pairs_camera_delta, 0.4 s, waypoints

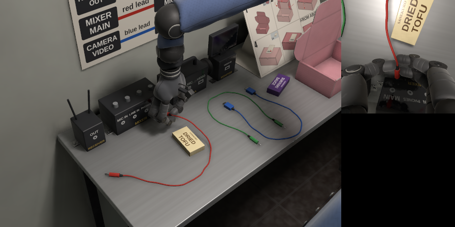R -1 15 1263, 0 74 68, -68 50 -54, 1, tips 0 -15 158, 15 4 159, -15 13 161. Base. Camera 903, 0 -73 -68

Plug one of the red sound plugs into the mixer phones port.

position x=+16 y=-11 z=+6 rotation rx=-0.1 ry=+2.2 rz=+2.0 grip=-1 thumb thumb_x=+0 thumb_y=+4 thumb_z=-2 index index_x=+0 index_y=-2 index_z=-1 middle middle_x=+0 middle_y=-5 middle_z=-2 | base forward=+0 left=+0 turn_left=+0.0
